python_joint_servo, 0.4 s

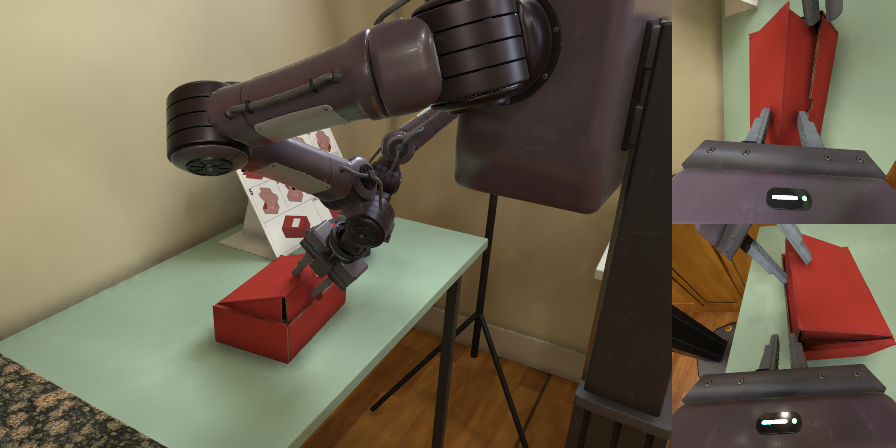R joints 67 49 -109 84 -29 34 29, 435 -122 97, -12 76 -64, 99 16 0, 13. L joints 71 19 -118 106 -43 -66 76, 436 9 117, 66 -7 -75, -75 -12 -65, 40. Torso joints 848. Base. Camera -161 763 632, 53 -75 -39, -81 -58 1
right.servo_j([1.164, 0.858, -1.910, 1.459, -0.501, 0.595, 0.506])
right.gripper.move(0.013)
left.servo_j([1.247, 0.330, -2.051, 1.850, -0.752, -1.152, 1.323])
left.gripper.move(0.040)
torso.move(0.848)
base.move(0.000, 0.000, 0.000)

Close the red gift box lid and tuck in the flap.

right.servo_j([1.191, 0.901, -1.910, 1.489, -0.519, 0.586, 0.493])
right.gripper.move(0.014)
left.servo_j([1.253, 0.345, -2.042, 1.845, -0.753, -1.104, 1.315])
left.gripper.move(0.067)
